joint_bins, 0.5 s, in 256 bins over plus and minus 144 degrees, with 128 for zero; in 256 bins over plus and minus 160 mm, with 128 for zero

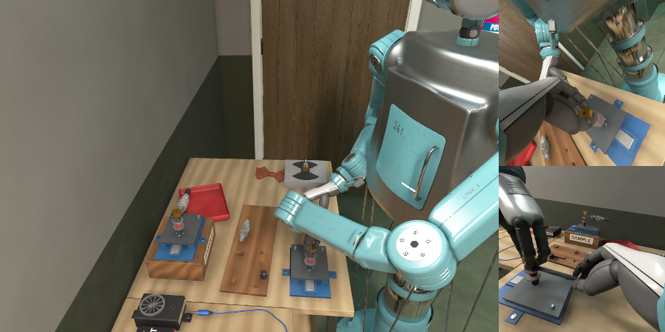R joints -23 32 -38 123 -39 -46 104, 294 -125 86, 34 48 -81, 89 -43 12, 3, tips 16 38 124, 24 56 125, 7 55 126. L joints 57 14 -83 79 93 -69 -76, 336 -21 107, 0 0 -100, 67 74 0, 19, tips 16 -30 124, 24 -64 125, 6 -64 125. Torso joints 431. Base. Camera 657 649 825, -20 -82 -53, -97 25 -3

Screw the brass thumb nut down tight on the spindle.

128 128 128 128 128 128 128 2 128 128 128 128 128 128 128 128 128 132 115 124 112 130 110 98 12 128 128 128 128 128 128 128 128 128 128 128 128 128
